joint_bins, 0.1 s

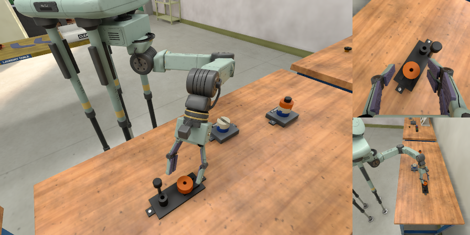R joints -10 89 74 103 87 72 0, 599 -450 78, -3 -55 -83, -100 5 0, 71. Torso joints 621. Camera 723 -723 519, -34 69 -63, 92 39 -7

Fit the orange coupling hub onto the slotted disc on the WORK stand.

128 126 131 129 131 126 128 140 128
